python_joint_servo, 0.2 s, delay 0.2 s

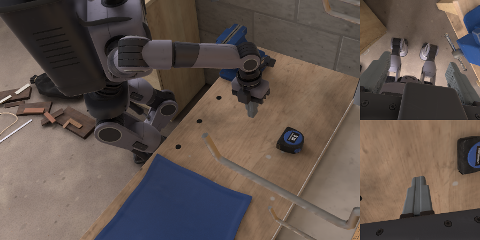R joints -14 134 -3 88 -47 73 -48, 409 -509 91, 5 -4 -100, 70 -71 7, 0. L joints 133 3 -102 70 134 -97 65, 404 -3 204, 0 0 -100, 0 -100 0, 94. Torso joints 260. Camera 195 -1254 974, 0 66 -75, 98 -16 -14
right.servo_j([-0.237, 2.341, -0.058, 1.530, -0.824, 1.266, -0.845])
right.gripper.move(0.000)
left.servo_j([2.329, 0.054, -1.785, 1.219, 2.334, -1.697, 1.131])
left.gripper.move(0.094)
torso.move(0.260)

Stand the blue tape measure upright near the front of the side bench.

right.servo_j([-0.374, 2.346, 0.036, 1.331, -0.794, 1.356, -0.608])
right.gripper.move(0.040)
left.servo_j([2.330, 0.054, -1.785, 1.217, 2.334, -1.698, 1.130])
